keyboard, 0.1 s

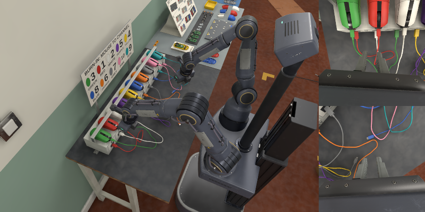R 152 1053 983, -9 98 16, 85 0 52, 22. L -145 1035 647, -19 97 12, 50 0 86, 22. Base. Camera 1187, 2 79 61, 100 -2 0

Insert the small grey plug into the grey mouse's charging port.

R> a12 f12 s18 i1 e8 L> d6 r8 s25 k1 e7 z4
